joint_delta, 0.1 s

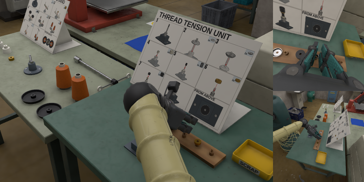R joints 106 58 81 117 -125 -70 -110, 818 -268 65, 75 -5 -66, -7 -100 0, 13. Torso joints 431. Camera 251 -683 620, 56 63 -54, 75 -67 0

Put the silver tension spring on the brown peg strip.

R500500492502492505506496 T499
